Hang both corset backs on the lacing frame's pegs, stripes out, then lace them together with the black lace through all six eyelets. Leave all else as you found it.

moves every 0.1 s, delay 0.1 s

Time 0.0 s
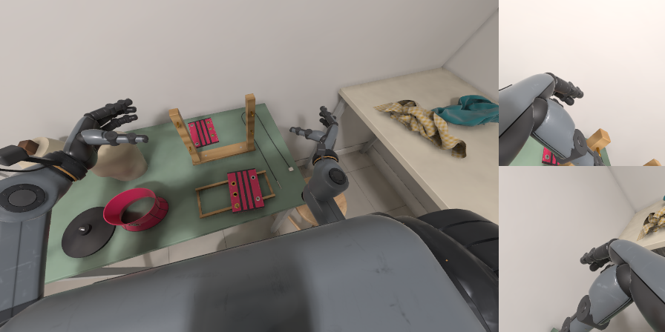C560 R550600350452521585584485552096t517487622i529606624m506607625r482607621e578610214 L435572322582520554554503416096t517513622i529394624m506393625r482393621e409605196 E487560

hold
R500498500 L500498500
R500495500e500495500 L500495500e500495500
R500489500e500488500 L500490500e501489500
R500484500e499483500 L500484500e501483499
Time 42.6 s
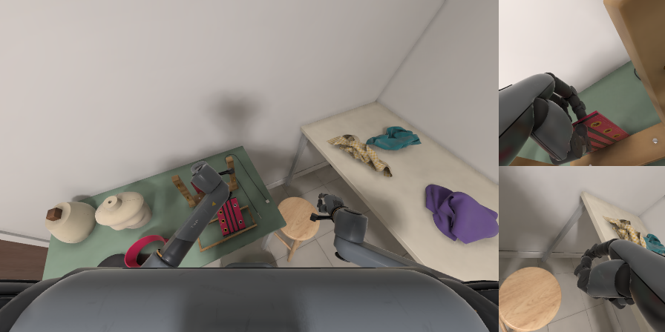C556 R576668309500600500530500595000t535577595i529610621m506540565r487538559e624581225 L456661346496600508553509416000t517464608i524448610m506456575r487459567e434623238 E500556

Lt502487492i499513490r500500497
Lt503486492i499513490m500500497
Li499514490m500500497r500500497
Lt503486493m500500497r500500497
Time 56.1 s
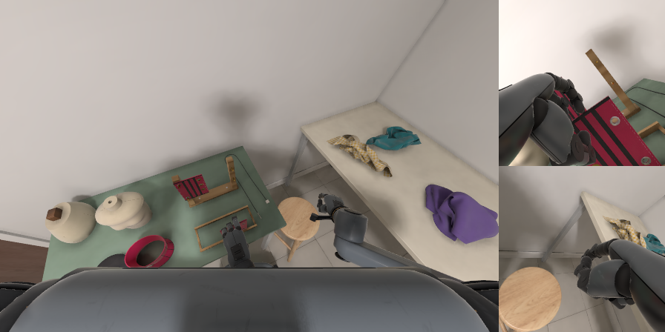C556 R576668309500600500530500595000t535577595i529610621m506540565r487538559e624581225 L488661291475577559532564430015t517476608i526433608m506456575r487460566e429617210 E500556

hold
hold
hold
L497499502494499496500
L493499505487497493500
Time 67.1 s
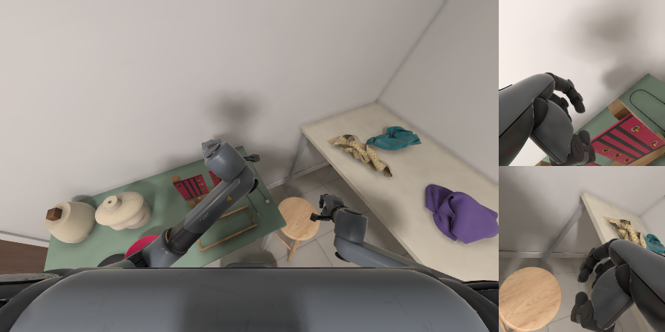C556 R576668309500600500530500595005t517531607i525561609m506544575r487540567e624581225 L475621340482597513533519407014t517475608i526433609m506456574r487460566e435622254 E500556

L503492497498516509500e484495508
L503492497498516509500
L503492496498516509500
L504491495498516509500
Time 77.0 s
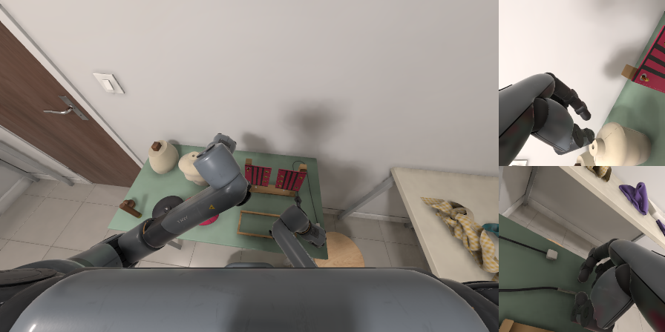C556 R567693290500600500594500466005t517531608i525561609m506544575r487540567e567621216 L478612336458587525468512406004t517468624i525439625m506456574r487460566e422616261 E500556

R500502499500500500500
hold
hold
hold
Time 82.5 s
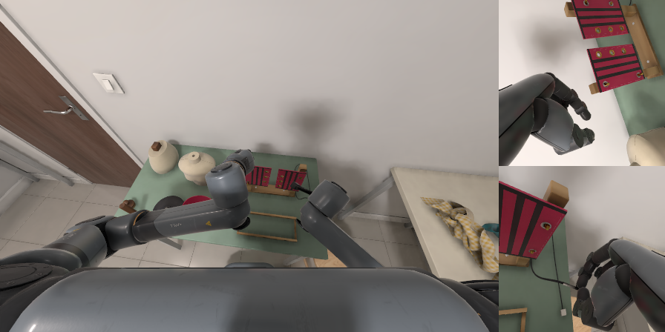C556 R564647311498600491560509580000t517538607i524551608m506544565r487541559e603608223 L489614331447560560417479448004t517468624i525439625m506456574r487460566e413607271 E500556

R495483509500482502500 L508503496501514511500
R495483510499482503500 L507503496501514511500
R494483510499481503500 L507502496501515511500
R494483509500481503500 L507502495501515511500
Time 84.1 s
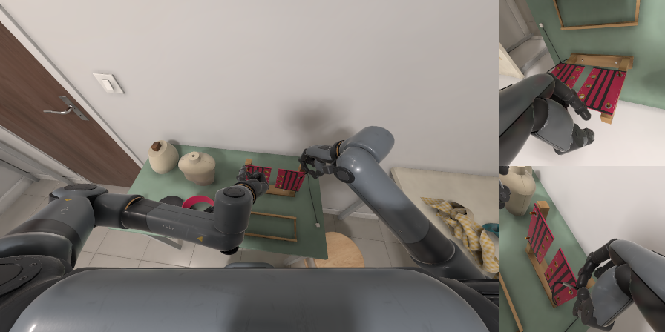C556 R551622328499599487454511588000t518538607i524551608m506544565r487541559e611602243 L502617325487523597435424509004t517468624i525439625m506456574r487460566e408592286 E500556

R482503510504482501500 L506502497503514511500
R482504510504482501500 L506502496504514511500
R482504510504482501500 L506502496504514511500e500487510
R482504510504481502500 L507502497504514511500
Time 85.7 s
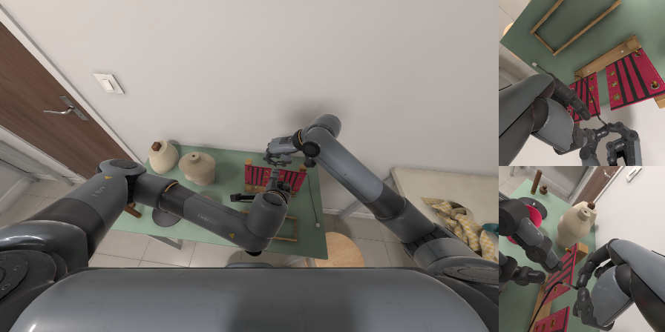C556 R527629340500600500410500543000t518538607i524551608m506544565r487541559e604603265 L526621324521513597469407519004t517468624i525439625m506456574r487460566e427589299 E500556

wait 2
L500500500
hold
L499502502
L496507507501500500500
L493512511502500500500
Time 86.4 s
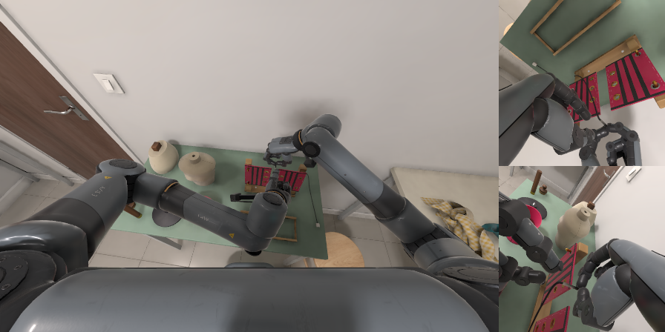C556 R527629340500600500410500543000t518538607i524551608m506544565r487541559e604603264 L526622325521513597469407519004t517468624i525439625m506456574r487460566e426589299 E500556

L492513513502501500500
L496510513502501500500
L501506511
L505503508
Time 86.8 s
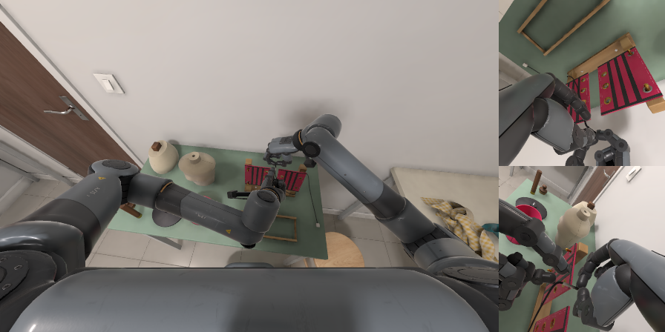C556 R527629340500600500410500543000t518538607i524551608m506544565r487541559e604603264 L524626330521510597470406517004t517468624i525439625m506456574r487460566e424588298 E500556

L507501506
L507500504
L504500502
hold
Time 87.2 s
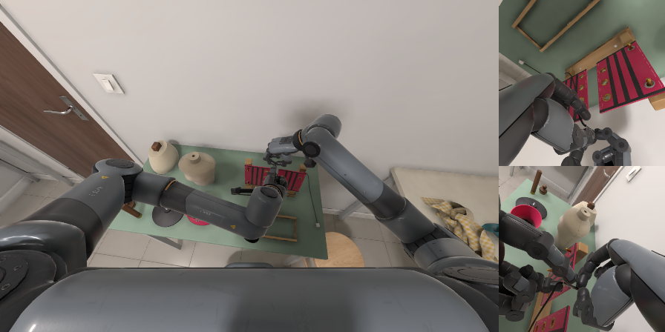C556 R527629340500600500410500543000t518538607i524551608m506544565r487541559e603603264 L526627333521510597470406517004t517468624i525439625m506456574r487460566e426589299 E500556

hold
Rt500503499m500501500r500501499
Lt500498500i500503500
Lt500495500i500506500
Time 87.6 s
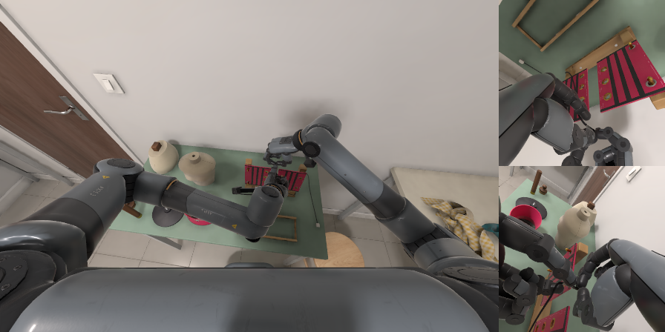C556 R527629340500600500410500543000t517538607i524551609m506544565r487542558e604603264 L526627333521510597470406517004t517468624i525439625m506456574r487460566e426588299 E500556

hold
Lt499495500i499506500
Lt499495500i499506500
Lt500495500i500506499
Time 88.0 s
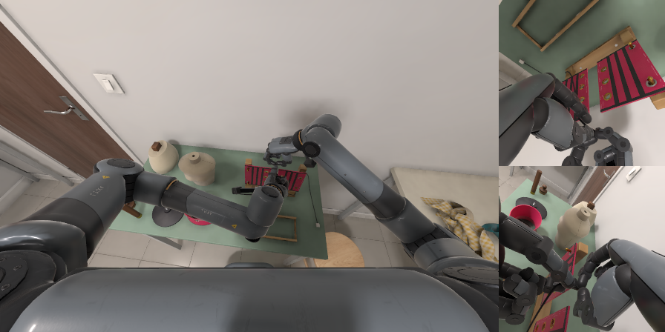C556 R527629340500600500410500543000t517538607i524551609m506545565r487542558e604603264 L526627333521510597470406517000t517463624i524446626m506456574r487460566e426588299 E500556

Lt500494500i499507498
Lt501497499i500504499
Rt501502500 Lm500500498r500500498
Rt501501501i500498499m500500501r500499501 Lt501495499i500504499
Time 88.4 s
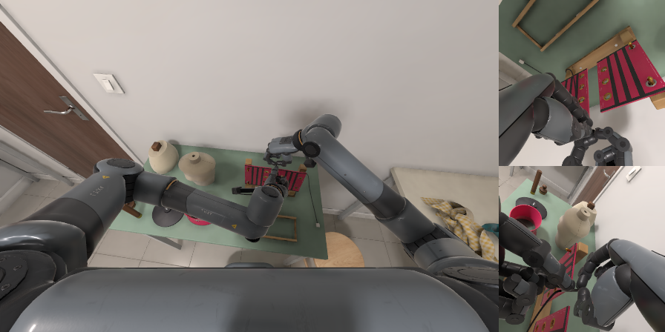C556 R527629340500600500410500543000t517538607i524551608m506545565r487542558e604603264 L526627333521510597470406517000t516460624i524452624m506456574r487460566e426588299 E500556

Rm500499502r500499502 Lt501497500i500498501
Rt500501500m500499503
Rr500500502 L500499500i500499500m500500501r500500501
hold
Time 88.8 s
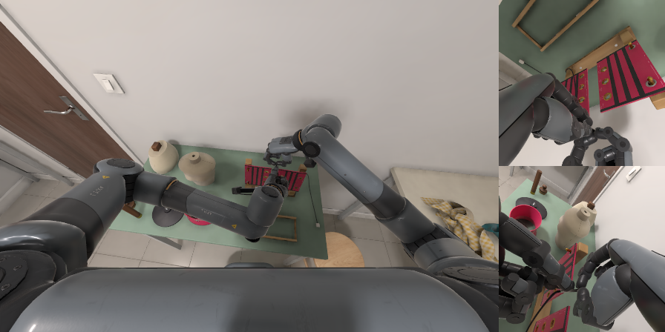C556 R527629340500600500410500543000t517538608i524551609m506544567r487541559e604603264 L526627333521510597470406517000t516458624i524450625m506456573r487460564e426588299 E500556

Lt500498499i500501499
Li500502499
Li500503499
Lt501497499m500500499r500500499
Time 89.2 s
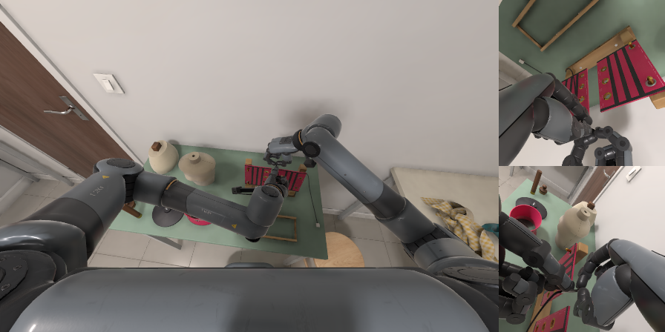C556 R527629340500600500410500543000t517538608i524551609m506544568r487542560e604603264 L526626333521510597470406517000t516459624i524448625m506456574r487460565e426588299 E500556

Li500504499
Lm500500498r500500498
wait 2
Li500503499
Lr500500501
hold
Lt502498499i500502499m500500501
Lt501504499i500496500m500500502r500500501
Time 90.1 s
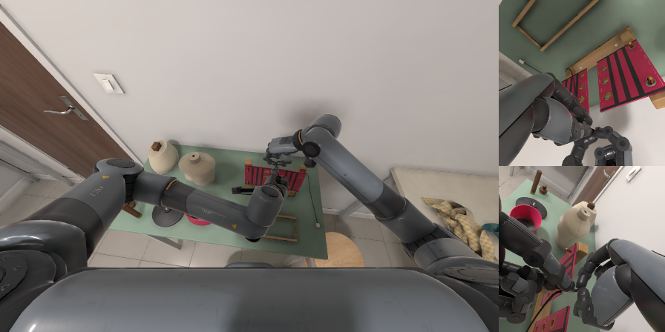C556 R527629340500600500410500543000t517538608i524551609m506544568r487542560e604603264 L526627333521510597470406517000t516459624i524449625m506456572r487460564e426588299 E500556

Lt501509500i501491501m500500503r500500502
Lt501509500i501490500r500500502
hold
Rt501502499m500500501
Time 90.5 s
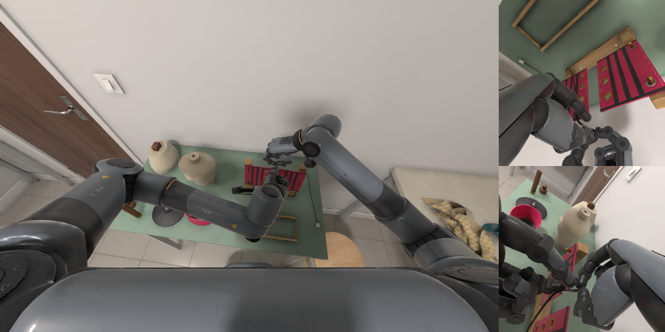C556 R527629340500600500410500543000t517538608i524551609m506544568r487542560e604603264 L526627333521510597470406517003t517468623i525440625m506456574r487460566e426588299 E500556

Li500499500
hold
hold
L502501501
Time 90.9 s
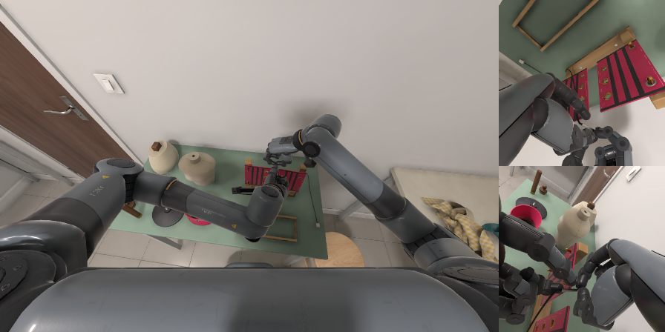C556 R527629340500600500410500543000t517538607i524551609m506544569r487542560e604603264 L526627333521510597470406517005t517468623i525439625m506456575r487460566e426588299 E500556

L504501501
L504501501
L504501501
L503501500
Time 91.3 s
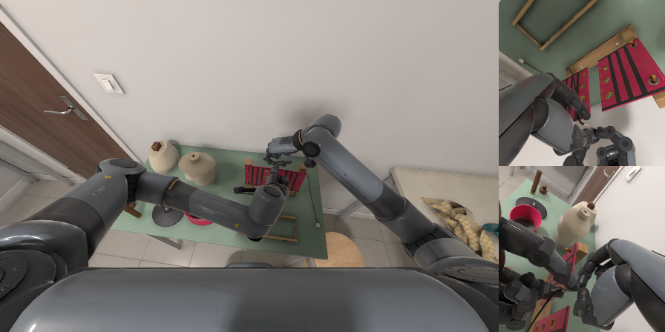C556 R527629340500600500410500543000t517538607i524551609m506544569r487542560e604603264 L528627333521510597470406517005t517468623i525439625m506456575r487460566e428589299 E500556

hold
hold
hold
hold
hold
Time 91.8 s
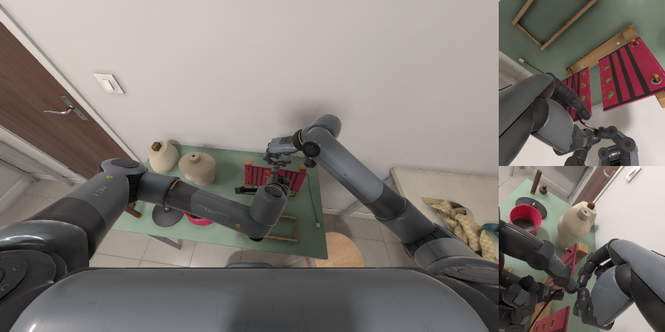C556 R527629340500600500410500543000t517538607i524551609m506544569r487542560e604603264 L528627333521510597470406517005t517468623i525439625m506456575r487460566e428589299 E500556

hold
Lt500497500i500503500
Lt500495500i500505500
hold
Lt500496500i499505500
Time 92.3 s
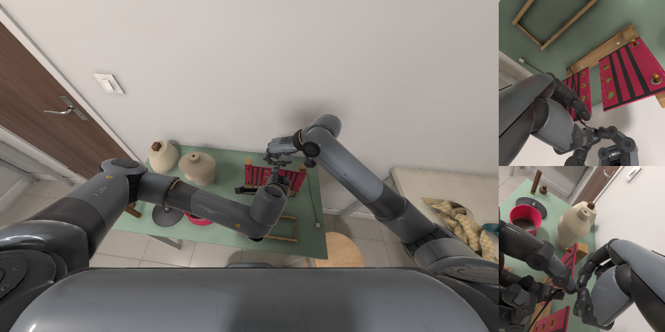C556 R527629340500600500410500543000t517538607i524551609m506544569r487542560e604603264 L528627333521510597470406517000t517465623i524442625m506456575r487460566e428589299 E500556

Lt500496500i499505500
Lt500496500i499505500
Lt500501500i499506499
Lt501497499
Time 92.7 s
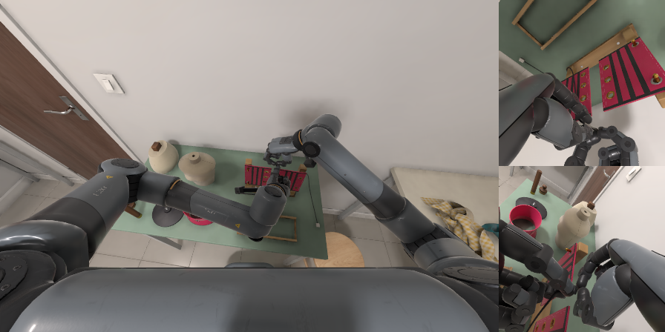C556 R527629340500600500410500543000t517538607i524551609m506544569r487542560e604603264 L528627333521510597470406517000t516462624i524446626m506456575r487460566e428589299 E500556

Lt501496499m500500498r500500498
hold
Lm500500497r500500498
hold
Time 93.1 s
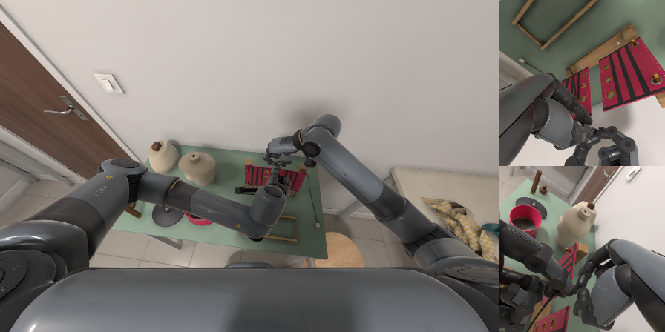C556 R527629340500600500410500543000t517538607i524551609m506544569r487542560e604603264 L528627333521510597470406517000t516463624i524448625m506456572r487460565e428589299 E500556

Rt500501500i500499500
Rt500499500i500501500
Rt500498500i500502500
Rt500497500i500503500
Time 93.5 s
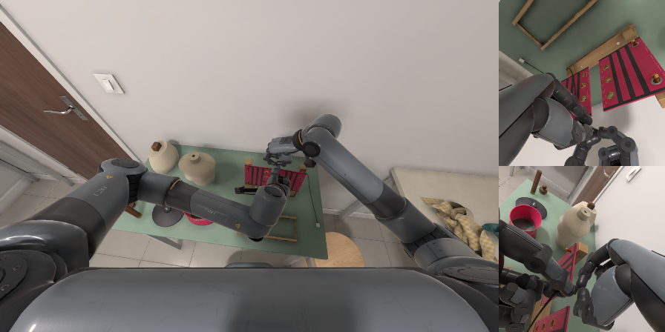C556 R527629340500600500410500543000t517537608i524552609m506544569r487542560e604603264 L528627333521510597470406517000t516463624i524448625m506456571r487460564e428589299 E500556

Rt500497500i500503500
Rt500494500i501508500m500500502r500499502
Ri501508500m500500504r500499504
Rt500497500m500500504r500499505
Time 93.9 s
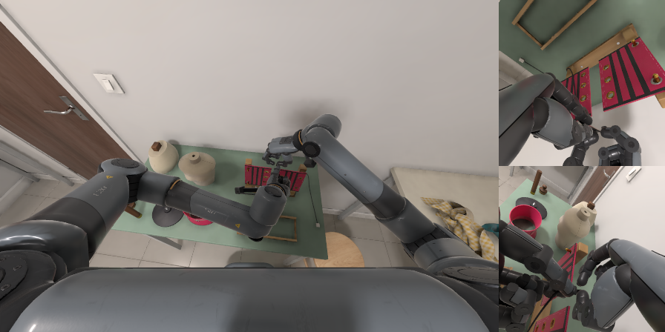C556 R527629340500600500410500543003t517532607i525559609m506544571r487541562e604603264 L528627333521510597470406517000t516463624i524448625m506456571r487460564e428589299 E500556

Ri500502500m500500504
Rr500500502
Rr500500501
R500499502 L500500498
R501497508 L499501492
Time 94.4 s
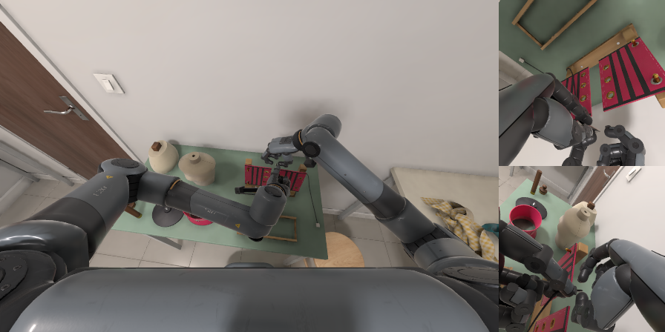C556 R527629340500600500410500543005t517531608i525561609m506544575r487540566e603602265 L528627333521510597470406517000t516463624i524448625m506456571r487460564e428589299 E500556

R502494514498500499500 L498502485
R502493519493501498500 L498504482500501500500
R502494522488501498500 L500507483499503500500
R503494525484501498500 L503513489498508500500
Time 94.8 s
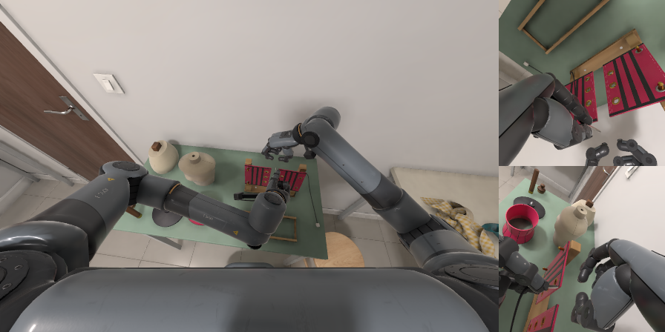C556 R528627346502600493410505543005t517531608i525561609m506544575r487540566e600599275 L528629327523511597470406517000t516463624i524448625m506456571r487460564e428591298 E500556

R503493525484501498500 L506519495498512500500
R502494520487501498500 L508522497497514500500
R501496512491501498500 L508521497497514500500
R501498505 L506516497498511500500
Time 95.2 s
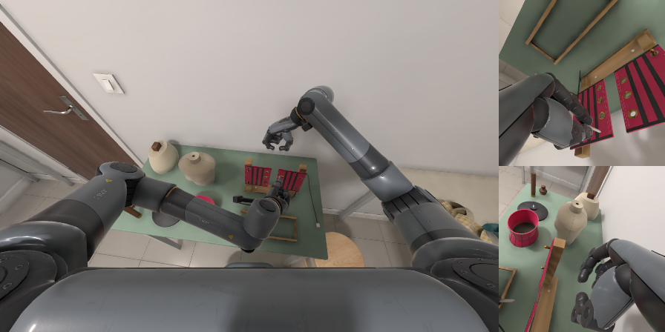C556 R529624355504596472411516542005t517531608i525561609m506544575r487540566e594594286 L532637324539514591474407526000t516463624i524448625m506456571r487460564e425590297 E500556

L505510498499508500500
L502505499
hold
L500500500
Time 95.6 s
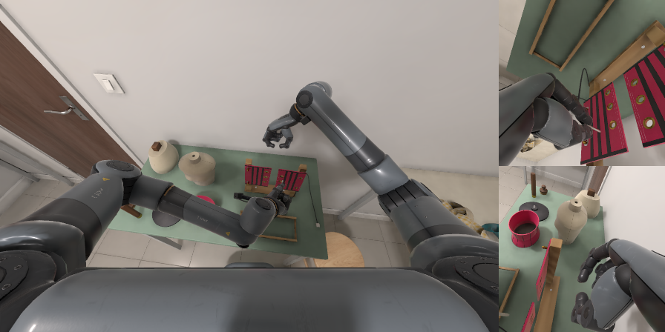C556 R529624356505595470411518543005t517531608i525561609m506544575r487540566e594594287 L533641324547515587476407529000t516463624i524448625m506456571r487460564e424589298 E500556

hold
hold
Ri500501501
Rt500496505i500507508
Rt500483514i502521516
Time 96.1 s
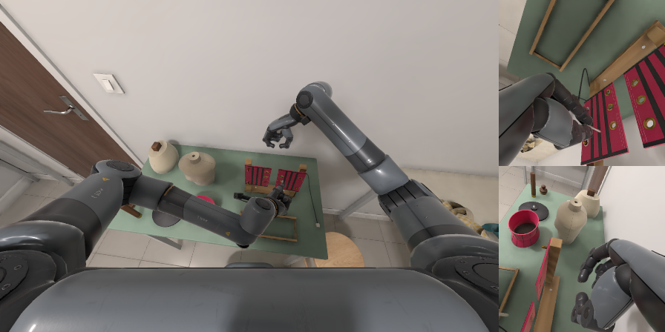C556 R529624356505595470411518543006t517530609i525563612m506544575r487540566e594594287 L533641324547515587477407529000t516463624i524448625m506456571r487460564e424589298 E500556

Rt500470516i503536514
Rt501465509i503532506
Rt500472501i502522498
hold
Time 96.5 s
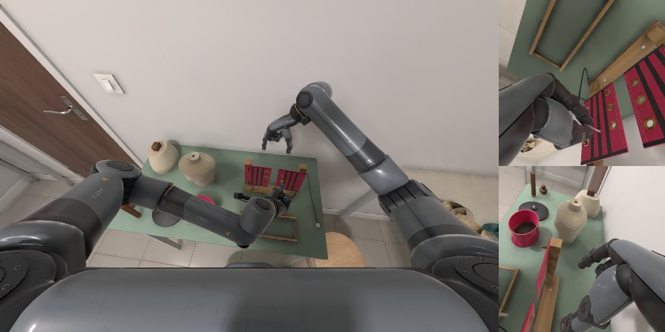C556 R529624356505595470411518543062t517494623i529601625m506544575r487540566e594594287 L533641323547515587476407529000t516463624i524448625m506456571r487460564e424589298 E500556

hold
hold
hold
R500500503496501499500t500502501i499492502 L500508500
R500500506492501499500t501507502i499486502 L500516500
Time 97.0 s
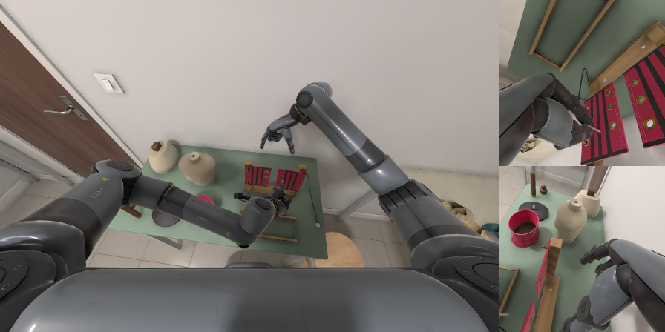C556 R529624356505595469411518543070t516488622i529605623m506544575r487540566e593593288 L533641324547515587476407529000t516463624i524448625m506456571r487460564e425589297 E500556

R500501508489501499500t500511501i498484501 L500520501
R500504509488501498500t500513501i499488500 L500520501
R501511506490500498500i499489500 L500520501
R500518502493500499500i499488500 L500520500499501500500
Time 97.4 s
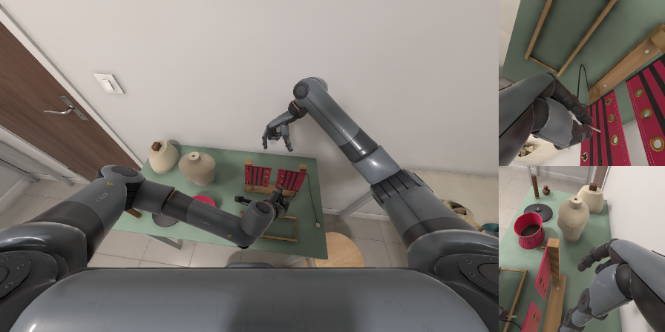C556 R530625359506589454413527540048t517500625i527587625m506544575r487540566e587590294 L533650324547515587476407529000t516463624i524448625m506456571r487460564e426593295 E500556

R500524499t500504498i499488500 L500520500
R500527498t500509499i499488500 L500520500
R500530497t500511500i499488500 L500520500
R500530497t500511500i499488500 L500519500
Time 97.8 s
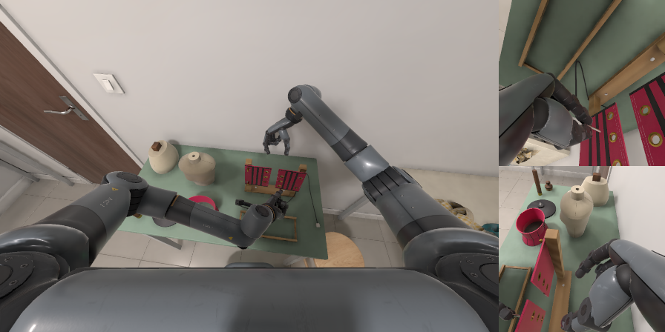C556 R530636358507586450413529539033t517508623i526572625m506544575r487540566e585593294 L533658324547516587477407530000t516463624i524448625m506456571r487460564e427597293 E500556

R499529497t500510500i499494500 L500519500
R499529497t500509500i500495500 L500517501
R500530497t500510500 L500510500
R500529497t500511500
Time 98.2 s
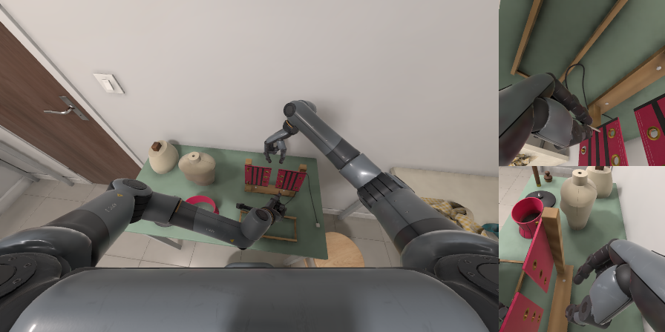C556 R530649357507587450413529539016t517520624i525563625m506544575r487540566e583596292 L533666325547516587477407530000t516463624i524448625m506456571r487460564e429600290 E500556

R499526497t500501500i500497499 L500500500
R500521498t500503499i499494498m500500498r500500499
R500512499t500503500i500500499m500500501r500500501
Ri500502501m500500501
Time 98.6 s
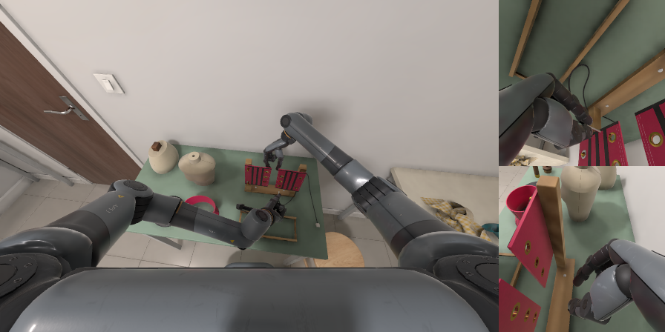C556 R530659356507587450413529539008t517526623i525558624m506544574r487540566e581598291 L533666325547516587477407530000t516463624i524448625m506456571r487460564e429600290 E500556

Rt500504500m500500501r500500501
Ri500498500r500500499
Ri500500499r500500499
R501501498500501500500t500501500i500501500r500499500
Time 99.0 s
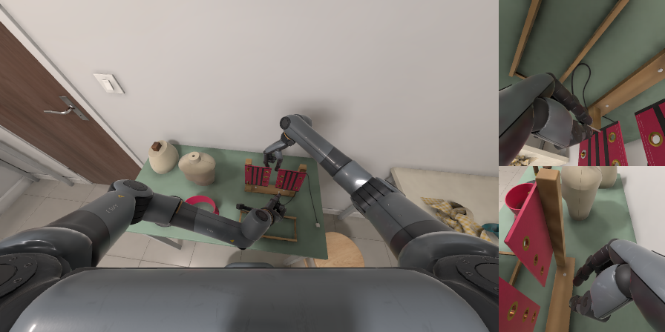C556 R529659356507587451413529539004t517531623i525559624m506544575r487540566e581598291 L533666325547516587477407530000t516463624i524448625m506456571r487460564e429600290 E500556

R504505494500502500500r500500501
R508508490500502500500
R509509487500503500500
R510508487500503500500
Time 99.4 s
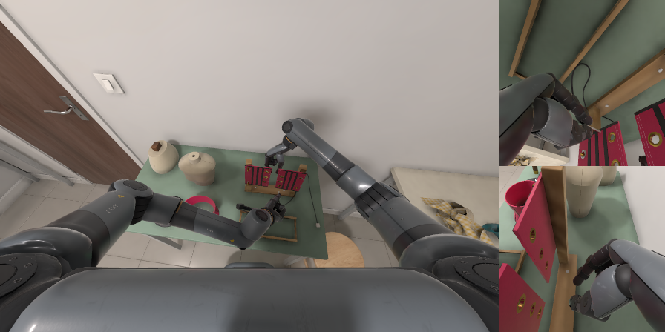C556 R532662352505587451414529542005t517532623i525562625m506544575r487540567e584600287 L533666325547516587477407530000t516463624i524448625m506456571r487460564e429600290 E500556

R509509487500503500500
R508509488500503500500
R508509488500503500500
R506507491
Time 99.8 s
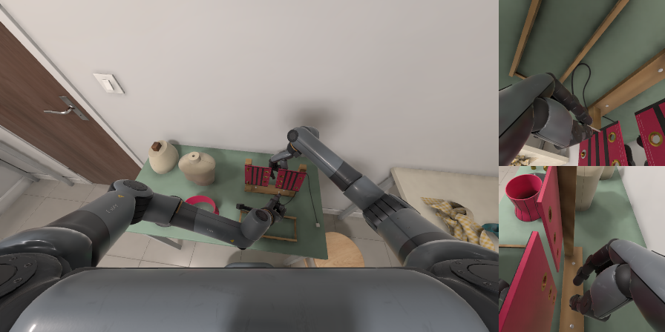C556 R536666347503587451416529546005t517532623i525562625m506544575r487540567e589603280 L533666325547516587477407530000t516463624i524448625m506456571r487460564e429600290 E500556

R504504495
hold
hold
hold
R500498497 L501500506501499500500
